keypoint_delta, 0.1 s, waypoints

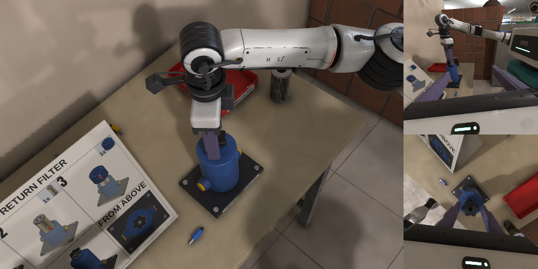R -49 661 404, 0 100 0, 8 0 100, 62. L -120 567 72, 62 20 76, 78 -11 -61, 128. Camera 1695, -10 84 53, 99 12 0

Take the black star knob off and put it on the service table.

R500500500450501524551501479 L500500500
